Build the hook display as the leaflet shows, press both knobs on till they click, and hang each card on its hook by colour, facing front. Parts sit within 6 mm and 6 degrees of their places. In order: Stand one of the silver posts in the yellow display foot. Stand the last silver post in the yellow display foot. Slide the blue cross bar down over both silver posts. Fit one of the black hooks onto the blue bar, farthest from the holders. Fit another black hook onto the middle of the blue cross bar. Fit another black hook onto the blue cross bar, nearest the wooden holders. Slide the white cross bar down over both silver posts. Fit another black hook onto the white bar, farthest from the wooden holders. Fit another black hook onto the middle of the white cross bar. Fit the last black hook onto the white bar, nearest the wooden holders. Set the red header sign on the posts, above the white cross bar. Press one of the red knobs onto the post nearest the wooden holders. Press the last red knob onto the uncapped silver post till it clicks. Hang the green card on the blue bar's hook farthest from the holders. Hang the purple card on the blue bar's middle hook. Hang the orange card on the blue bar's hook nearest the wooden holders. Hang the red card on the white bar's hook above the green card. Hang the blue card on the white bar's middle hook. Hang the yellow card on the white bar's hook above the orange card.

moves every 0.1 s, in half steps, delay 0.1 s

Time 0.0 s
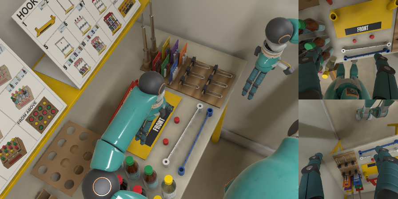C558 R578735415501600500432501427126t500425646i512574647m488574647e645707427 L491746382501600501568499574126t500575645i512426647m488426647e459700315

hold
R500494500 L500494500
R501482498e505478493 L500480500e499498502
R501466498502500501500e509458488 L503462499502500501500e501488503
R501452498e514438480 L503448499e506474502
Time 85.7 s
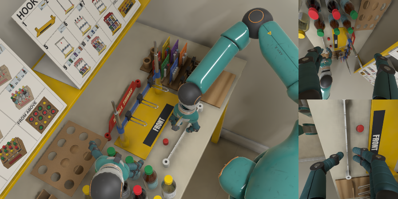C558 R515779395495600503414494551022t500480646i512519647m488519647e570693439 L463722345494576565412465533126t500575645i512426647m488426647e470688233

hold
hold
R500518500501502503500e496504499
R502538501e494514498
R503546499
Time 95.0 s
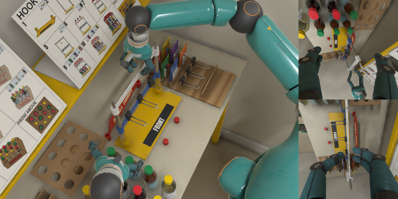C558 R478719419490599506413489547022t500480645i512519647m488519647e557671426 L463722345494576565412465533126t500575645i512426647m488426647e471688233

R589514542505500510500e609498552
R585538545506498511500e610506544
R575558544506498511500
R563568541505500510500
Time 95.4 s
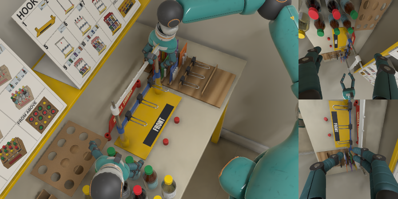C558 R496722427482598510414480546022t500480645i512519647m488519647e579670437 L463722345494576565412465533126t500575645i512426647m488426647e470688233

R555582540503500508500
R548586542505500510500
R542588542506500511500
R537590542505500508500
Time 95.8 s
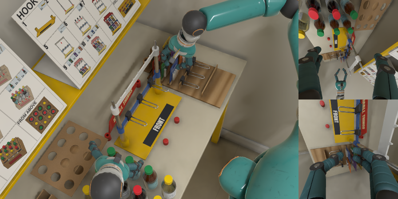C558 R508738436475596513415471545022t500480645i512519647m488519647e596677442 L463722345494576565412465533126t500575645i512426647m488426647e471688233

R531590542505500508500
R526590544505500510500
R521592546505498510500e522522504
R515586544505498510500
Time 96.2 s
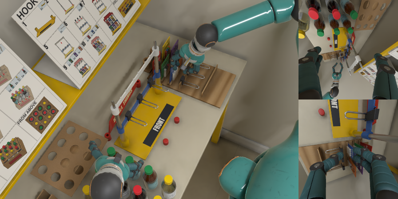C558 R515758445468593517418464543022t500480645i512519647m488519647e605683443 L463722345494576565412465533126t500575645i512426647m488426647e471688233

R508572535505500508500
R506552524504500506500
R502530511
hold
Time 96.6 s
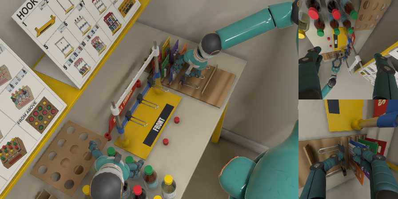C558 R517773453462591519420458542022t500480645i512519647m488519647e607687444 L463722345494576565412465533126t500575645i512426647m488426647e471688233

hold
hold
hold
R500524500
R500548500
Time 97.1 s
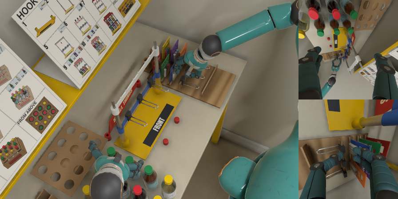C558 R517775453462590520420457541022t500480645i512519647m488519647e606688444 L463722345494576565412465533126t500575645i512426647m488426647e471688233

R498552499
R498540499
R500522500
hold
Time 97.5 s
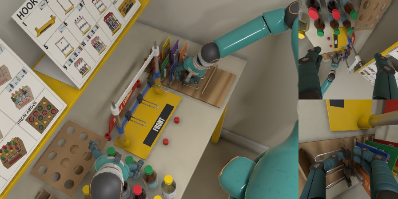C558 R517785453462590520420457541022t500480645i512519647m488519647e604693445 L463722345494576565412465533126t500575645i512426647m488426647e471688233

R500500500
hold
Rt500504500i500496500m500496500
Ri500495500m500495500
Rt500504500i500495500m500495500
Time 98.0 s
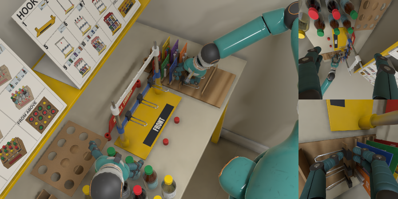C558 R517785453462590520420457541021t500481645i512519647m488518647e603693445 L463722345494576565412465533126t500575645i512426647m488426647e471688233

Rt500504500i500495500m500495500
Rt500504500i500495500m500495500
Rt500501500i500499500m500499500
Rt500505498i500496498m500496498
Rt500510495i500492496m500492496
R500498500t500512494i500490495m500490495
R500490500t500511495i500491496
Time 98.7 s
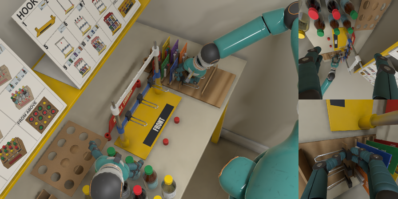C558 R517785453462590520420457541010t500486645i512513646m488513647e603693445 L463722345494576565412465533126t500575645i512426647m488426647e471688233

R501478498i500490496m500490496
R503464499t500511496
R501454498
R498442493
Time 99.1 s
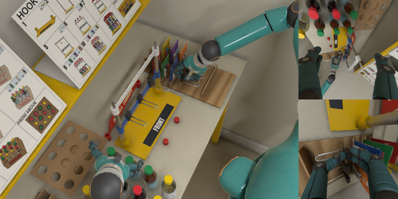C558 R518779453462590520420457541009t500486645i512512646m488512646e605691445 L463722345494576565412465533126t500575645i512426647m488426647e471688233

R494432487499500497500e508466495
R487418473498500495500t500513495i500493498m500493498
R476410457
R470408444498500495500
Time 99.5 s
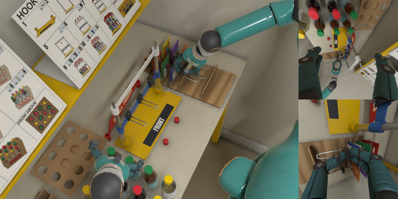C558 R515764449463591519419459542009t500486645i512512646m488512646e607685444 L463722345494576565412465533126t500575645i512426647m488426647e470688233

R466410438
R462416436497502497500
R460418436497502497500
R457418432498500495500e442468489
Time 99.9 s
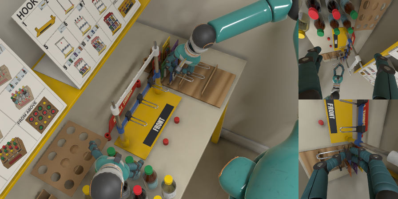C558 R508745436466592518418462543009t500486645i512512646m488512646e601680443 L463722345494576565412465533126t500575645i512426647m488426647e470688233

R455422432498500495500e435466484
R449426431e429468479
R444430434499502497500
R435438435498502495500
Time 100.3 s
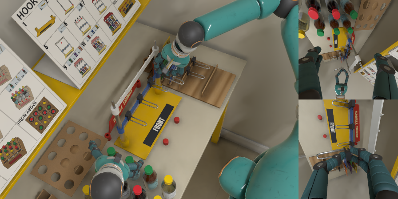C558 R498728421468593517417464544009t500486645i512512646m488512646e588673439 L463722345494576565412465533126t500575645i512426647m488426647e471688233

R426444435
R418452439499500497500
R414460444
R415468448498500499500e413484441
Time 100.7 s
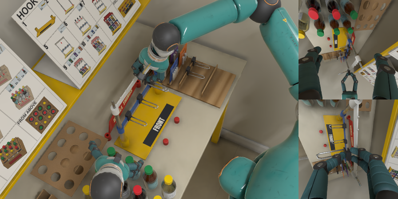C558 R481717408472594516417467545009t500486645i512512646m488512646e568668431 L463722345494576565412465533126t500575645i512426647m488426647e471688233

R421480455e426488442
R441496469500500500500
R466508483
R485510494
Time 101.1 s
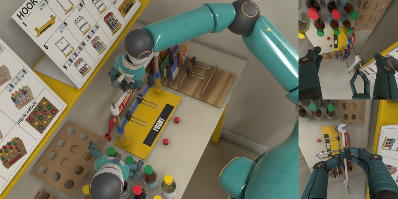C558 R467713399473595516417468545009t500486645i512512646m488512646e552666420 L463722345494576565412465533126t500575645i512426647m488426647e471687233

hold
hold
hold
hold
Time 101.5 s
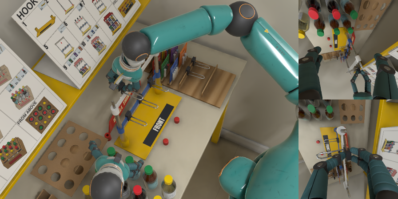C558 R466714399472595516417468545009t500486645i512512646m488512646e550667418 L463722345494576565412465533126t500575645i512426647m488426647e471688233

R501514498497498497500
R501528498497494492500
R501534498
R500532500
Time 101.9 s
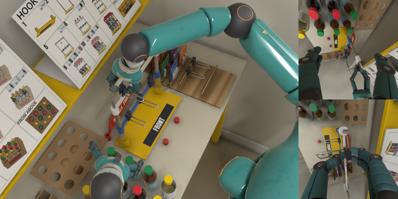C558 R466718399475596514415471543009t500486645i512512646m488512646e550669419 L463722345494576565412465533126t500575645i512426647m488426647e471688233

R500530500
R500528500
R500518500
hold
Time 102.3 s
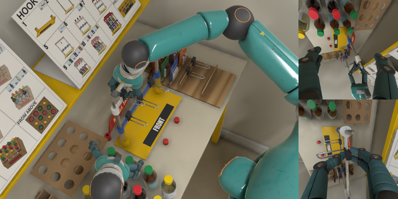C558 R466724399475596514415471543009t500486645i512512646m488512646e549672420 L463722345494576565412465533126t500575645i512426647m488426647e471688233

hold
Rt500509496i500493498m500494498
Rt500503498i500498499m500498499
Rt500499500i500501500m500501500
Rt500498500i500502500m500502500
Rt500497500i500503500m500503500
Rt500497500i500503500m500503500
Rm500503500
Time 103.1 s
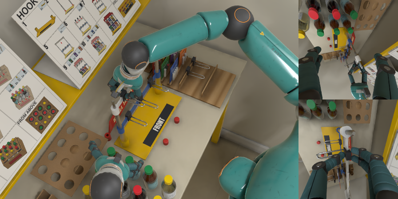C558 R466725399475596514415471543014t500484645i512515646m488514646e549672420 L463722345494576565412465533126t500575645i512426647m488426647e471688233

Ri500502500
Rm500502500
Rt500499500
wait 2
R507478498t500499500i500501500m500501500
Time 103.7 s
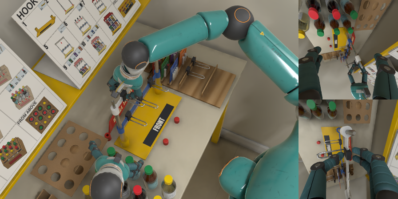C558 R466725399475596514415471543019t500481645i512518646m488518646e549672420 L463722345494576565412465533126t500575645i512426647m488426647e471688233

R514458497
R528450504i500501500
R543462516502500501500i500501500
R561472536e562480539
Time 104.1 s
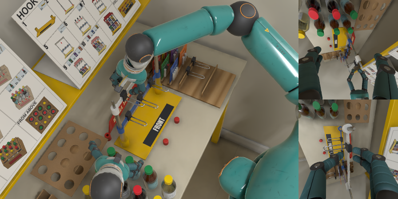C558 R470717399475596514415471543021t500480645i512518647m488519646e552669421 L463722345494576565412465533126t500575645i512426647m488426647e471688233

R576486553501500503500e582484549
R582510561501500503500
R578526564501500503500
R572546564501500503500
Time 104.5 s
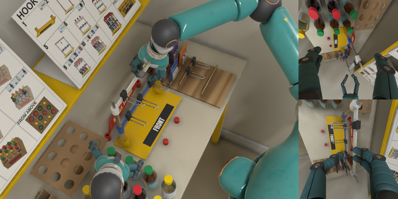C558 R486715410472595515415468543022t500480645i512519647m488519646e568666430 L463721345494576565412465533126t500575645i512426647m488426647e471688233

R566552564501500503500
R561560564501500503500
R557564564501500503500
R553566563501500503500
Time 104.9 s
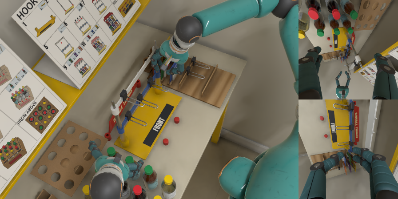C558 R499726422470594516416466542022t500480645i512519647m488519646e586672439 L463722345494576565412465533126t500575645i512426647m488426647e471688233

R550570564501502503500e569516511
R548572565503502503500e564514507
R544570564503500503500
R541574565501500503500
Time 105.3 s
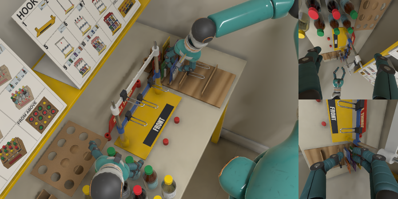C558 R511742438468593517417463542022t500480645i512519647m488519646e601677442 L463722345494576565412465533126t500575645i512426647m488426647e471688233

R538574568502500505500
R534574569502500505500
R532574568502500505500
R530572567
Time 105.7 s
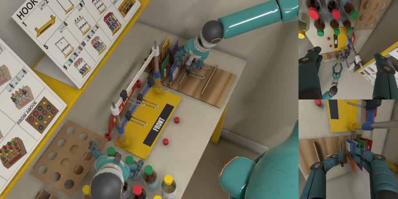C558 R519758452465592518418460542022t500480645i512519647m488519646e610682443 L463722345494576565412465533126t500575645i512426647m488426647e471688233

R527570564503502503500
R519560550503502503500
R513544533501500503500
R506524517
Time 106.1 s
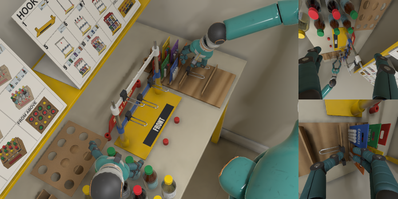C558 R524772464463591520419458542022t500480645i512519647m488519646e612686443 L463722345494576565412465533126t500575645i512426647m488426647e471688233

hold
hold
hold
hold
R496524499
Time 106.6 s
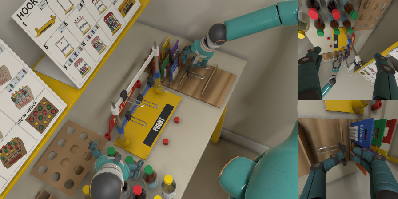C558 R524774465463591520419458542022t500480645i512519647m488519646e612687444 L463722345494576565412465533126t500575645i512426647m488426647e471688233

R496548499502498501500
R498554499
R498544499
R500524500
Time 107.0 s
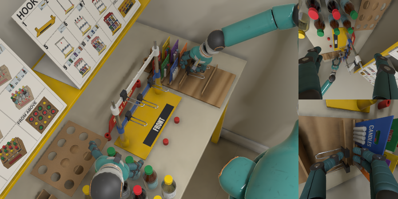C558 R524783465462590520419457540022t500480645i512519647m488519646e609691444 L463722345494576565412465533126t500575645i512426647m488426647e470688233

Re494496500
hold
hold
Rt500504500i500496500m500496500
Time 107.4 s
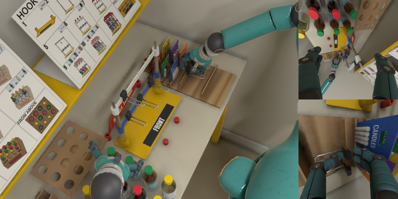C558 R524785465462590520419457540022t500480645i512519647m488519646e608691444 L463721345494576565412465533126t500575645i512426647m488426647e471687233

Rt500505500i500495500m500495500
Rt500505500i500495500
Rt500505500i500495500m500495500
Rt500502500i500498500m500498500
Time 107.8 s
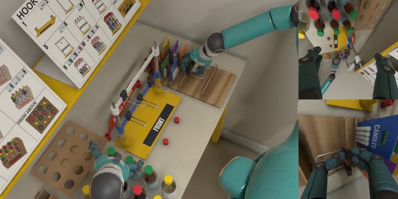C558 R524785465462590520419457540013t500485646i512515647m488515647e608691445 L463722345494576565412465533126t500575645i512426647m488426647e471688233

Rt500504498i500496498m500497498
Rt500509496i500493497m500493497
Rt500512494i500490496m500490496
R500498500
R500490500t500512495
R500480500i500490496
R501466498
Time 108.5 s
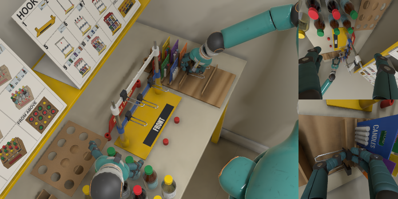C558 R524784465462590520419457540009t500487645i512513646m488513646e608691444 L463722345494576565412465533126t500575645i512426647m488426647e471688233

R501456498
R500446496
R498436489498502499500
R490422477497502497500
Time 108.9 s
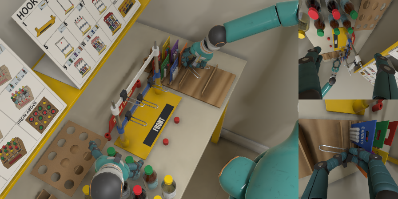C558 R524774464462590520419457541004t500489644i512509645m488512646e611687444 L463722345494576565412465533126t500575645i512426647m488426647e471688233

R482410463498500495500t500505498i500499500m500494498
R477406453498500495500t500506498
R473410447498502495500i500498500
R466412442498502495500t500508497i500497499m500492497
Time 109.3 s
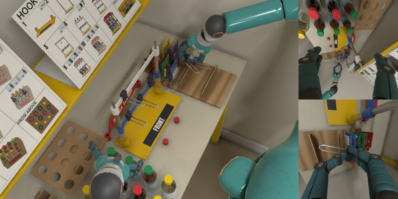C558 R520754456465592519418460542005t500489644i512510645m488512646e613682442 L463722345494576565412465533126t500575645i512426647m488426647e471688233

R463416441498500495500t500509496i500495498m500491497e465474497
R459420439497500497500t500506498i500498500m500494498
R455422438497500497500
R449426438497500497500
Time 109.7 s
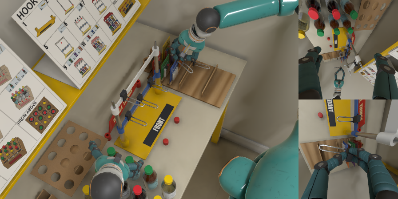C558 R512737444468593518418463543005t500489645i512510646m488512646e606677442 L463722345494576565412465533126t500575645i512426647m488426647e471688233

R443430437497502497500t500507497i500496498m500492497
R436436439497502497500
R429440439499500497500e412472477
R422450440499500497500
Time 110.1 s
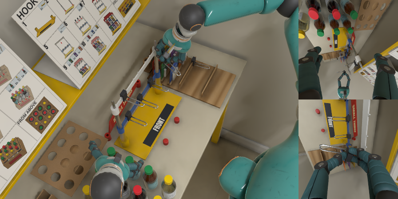C558 R499722430470594516417466545004t500489645i512509645m488512646e591673440 L463722345494576565412465533126t500575645i512426647m488426647e471688233

R418458445
R418470451i500498500
R424478458500500500500
R446494473
